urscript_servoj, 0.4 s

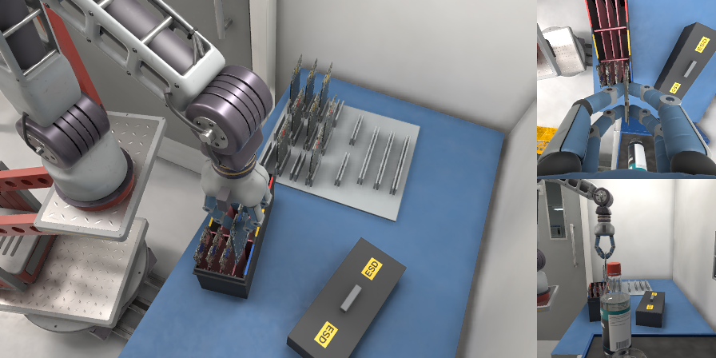R joints 22 3 116 0 63 -13, 666 -154 309, -2 1 -100, 99 -16 -3, 0, tips 18 -8 146, 18 8 146, -18 8 146, -18 -8 146. Torso joints 384. Base. Camera 763 -469 916, -8 54 -84, 99 14 0
servoj([0.3869, 0.0512, 2.0194, -0.0052, 1.0957, -0.2219])
rq_move(255)
set_thumb([0.018, -0.008, 0.146])
set_index([0.018, 0.008, 0.146])
set_middle([-0.018, 0.008, 0.146])
set_ring([-0.018, -0.008, 0.146])
set_torso([0.384])
set_base([0.000, 0.000, 0.0000])

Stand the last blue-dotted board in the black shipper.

servoj([0.3849, 0.1240, 2.1061, -0.0113, 0.9428, -0.2241])
set_thumb([0.018, 0.006, 0.139])
set_index([0.018, -0.010, 0.137])
set_middle([-0.018, -0.011, 0.136])
set_ring([-0.018, 0.012, 0.136])
